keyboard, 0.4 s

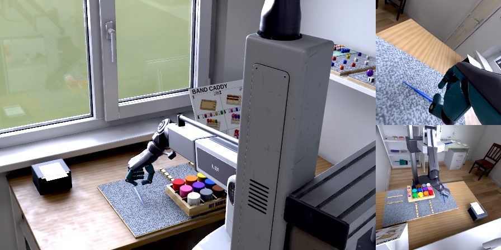R -149 943 1536, -2 100 -1, -95 -2 -31, 1, tips 17 34 104, 18 62 105, 6 37 86, -9 31 78, -18 32 70. Base. Camera 1000, 1 41 91, 100 -3 0

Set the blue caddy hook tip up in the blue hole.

> a1 f14 s1 q1 l1
